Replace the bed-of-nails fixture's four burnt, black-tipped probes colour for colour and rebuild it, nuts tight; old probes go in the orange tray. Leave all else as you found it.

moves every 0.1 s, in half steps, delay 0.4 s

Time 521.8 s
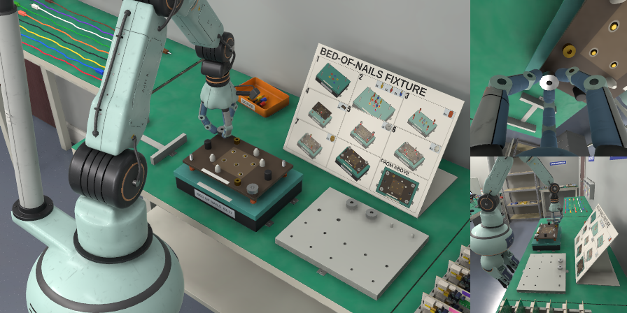C539 R474791631500600500436500423022t500481646i517509647m484510646e450662579

R498500499500620500500t500507497i492496497m506495497
R498500499500620500500
R498500499502620501500
R498500499502620501500
R500500500500622500500
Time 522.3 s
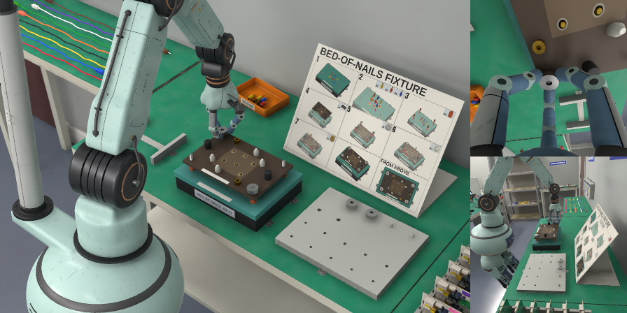C539 R474791631500600500401500513022t500481647i517509647m484510646e450662579

R500500500500620500500
R500500500500618500500
R500500500502618501500
R499500502502618501500
R500500500500620500500
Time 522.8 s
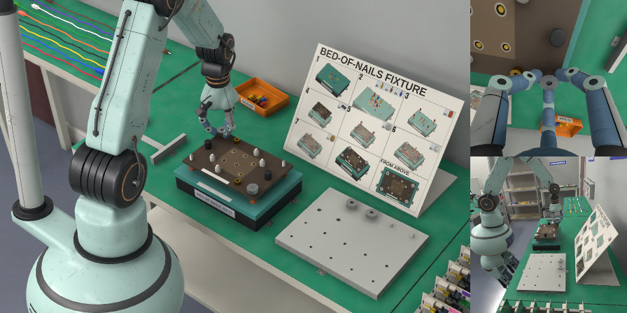C539 R474791631500600500469500595022t500481646i517509647m483510646e450662579

R500500500500620500500
R499500502500620500500
R500500500502622501500
R500502500502620501500
R502500501500620500500
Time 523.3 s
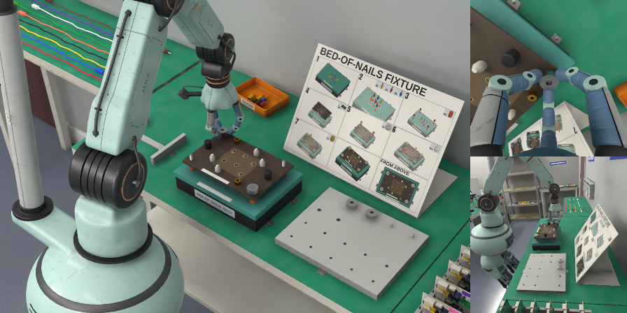C539 R474791630500600500571500570022t500481646i517509647m484510646e450662579

R502500501500620500500
R500500500500622500500i492497496
R500500500500620500500
R502502501500618500500
R500500500500620500500
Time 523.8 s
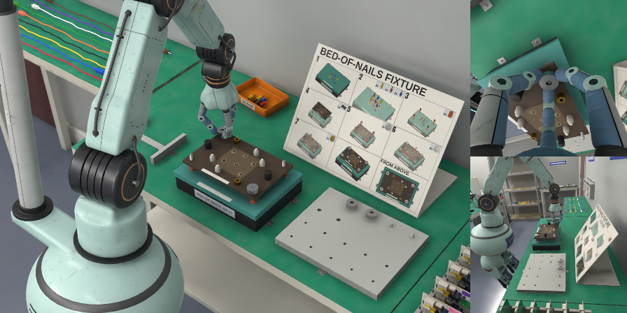C539 R474791631500600500594500466022t500481646i517509647m483510646e451662579

R501500498500620500500
R501500498500610500500
R501500498500570500500
R500500500500526500500
hold
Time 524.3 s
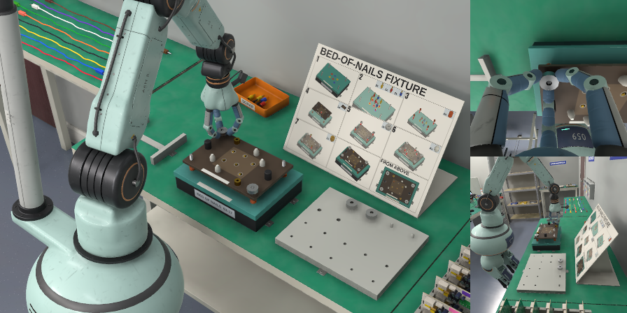C539 R474791631500600500511500401022t500481646i517510646m483509646e451662579

Rt500505497i493497497m506497497
Rt500503499i496498499m503499499
R501498498498494499500t500501500i499499500m501499500
R501496498498482499500t500499500i501500500m499500500
R500496500500444500500t500497500i503502500m498502500
R500498500500404500500t500497499i503502499m498502499
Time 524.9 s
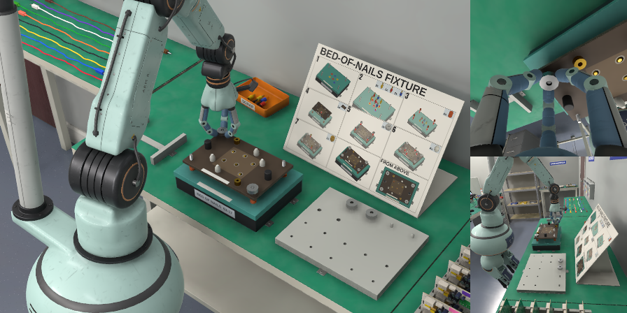C539 R474791631500600500479500402022t500481646i517510646m483510646e451662579

R500500500500384500500
R500500500500380500500t500498500
R500500500500380500500i501501500m499501500
R500500500500380500500
R500500500500382500500i501500501m499501501
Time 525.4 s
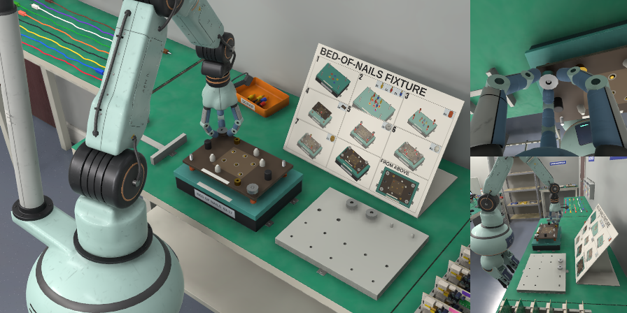C539 R474791631500600500540500408029t500477646i520511646m480511646e450662579

R500500500500378500500
R500500500500378500500
R500500500500382500500
R500500500498380499500
R500500500498380499500
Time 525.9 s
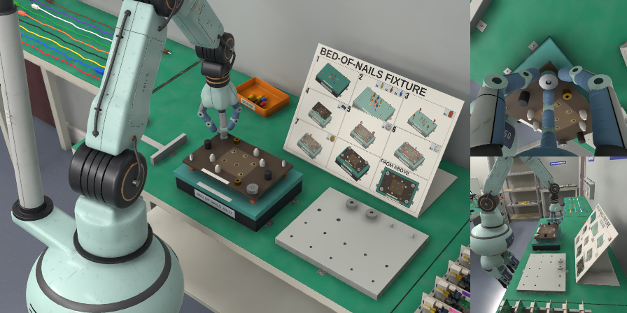C539 R474791631500600500600500497032t500476646i521512647m479512647e450662578

R500500500499378502500
R500500500499378502500
R500500500500380500500
R500500500500380500500
R500500500500382500500
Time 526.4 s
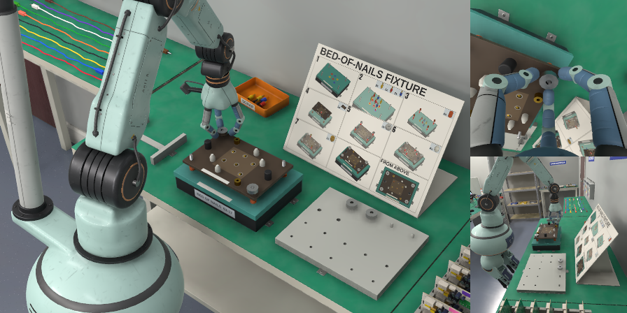C539 R474791631500600500557500582032t500476646i521512647m479512647e450662578

R500500500500382500500
R500500500501380498500
R500500500501378498500
R500500500498380499500
R500500500498382499500
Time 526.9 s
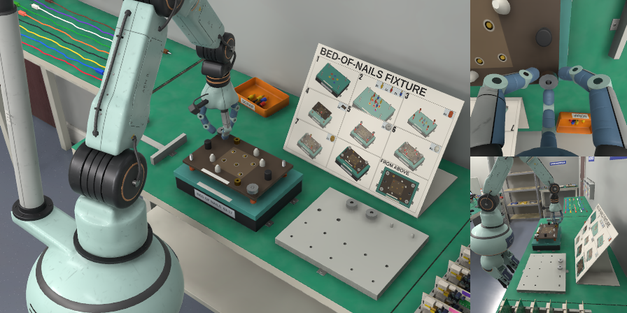C539 R474791631499600500451500587032t500476646i521512647m479512647e451662579

R500500500500380500500
R500500500500380500500
R500500500500380500500
R500500500500388500500
R500500500500430500500
